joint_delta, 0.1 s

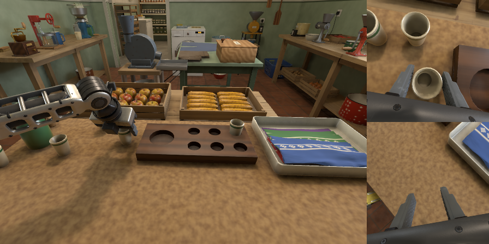R joints 93 78 -73 117 113 -86 -31, 376 -265 934, 12 40 -91, 95 -30 0, 46. L joints 74 63 -74 103 61 -73 49, 536 330 820, 49 7 -87, 13 -99 0, 50. Torso joints 272. Base. Head 15 33. Camera 126 23 1166, 81 22 -54, 26 -97 0

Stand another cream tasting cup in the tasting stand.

L500500500500500500500496 B500500500
